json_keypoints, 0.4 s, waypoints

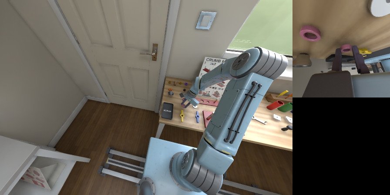R 477 18 26, -32 31 -89, -70 -72 0, 25. Base. Camera 12 201 659, 58 14 -80, 23 -97 0
{"arm": {"points": [515.0, -19.9, 133.0, 492.6, 34.0, 25.7, 461.0, 1.6, 25.5]}, "base": [0.0, 0.0, 0.000]}

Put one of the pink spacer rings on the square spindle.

{"arm": {"points": [510.4, -38.6, 181.2, 480.2, 6.6, 73.8, 466.1, -7.5, 73.7]}}
